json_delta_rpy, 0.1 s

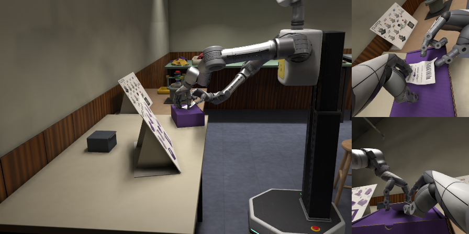R 633 -163 904, 43 85 -30, 68 -9 73, 18, tips 14 25 134, 16 71 135, 7 47 79, -11 44 71. L 676 -85 879, -6 4 -100, -80 60 7, 61, tips 12 -13 134, 25 -92 136, 7 -89 135, -12 -89 131. Base. Camera 392 1890 1385, 16 -95 -28, -99 -16 -3

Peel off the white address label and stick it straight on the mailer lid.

{"right": {"position": {"x": -3.9, "y": -6.6, "z": 0.9}, "grip": 0.14, "thumb": {"thumb_x": 1.0, "thumb_y": 4.1, "thumb_z": 0.1}}, "left": {"grip": 0.61}}
